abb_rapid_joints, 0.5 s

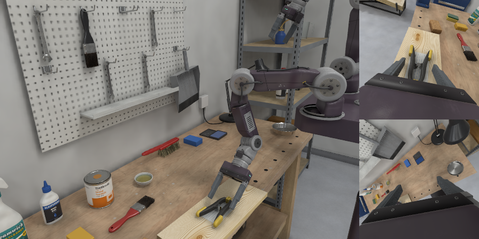R joints 12 -11 92 15 79 -172, 377 -188 597, 39 17 -91, -29 -91 -29, 110. L joints 25 83 116 -130 61 19, 293 490 62, 6 77 -64, 100 -7 1, 86. Torso joints 889. Camera -130 1231 710, 60 -72 -35, -78 -63 -3
T_ROB_R: MoveAbsJ [12.2,-11.4,92.5,14.6,78.6,-171.9], vmax, fine, tool0;
T_ROB_R: g_MoveTo 110.0;
T_ROB_L: MoveAbsJ [25.1,82.8,115.6,-129.9,60.9,18.8], vmax, fine, tool0;
T_ROB_L: g_MoveTo 85.8;
Set_torso [888.8];

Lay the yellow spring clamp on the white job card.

T_ROB_L: MoveAbsJ [14.2,64.7,134.6,-121.1,58.6,21.9], vmax, fine, tool0;
